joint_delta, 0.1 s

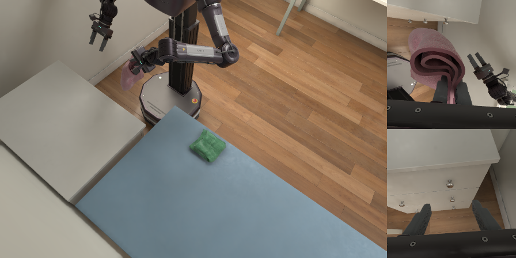R joints 6 78 -66 134 20 -52 69, 382 -241 892, 67 -1 -74, -1 -100 0, 70. L joints 32 53 -28 114 -78 11 133, 423 106 1038, 0 -74 -67, 0 -67 74, 10. Torso joints 794. Base. Camera 979 786 1940, -44 -23 -87, -60 79 9

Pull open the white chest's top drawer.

R499503500503502500500500 L529501510512479517526495 T477 B500500500
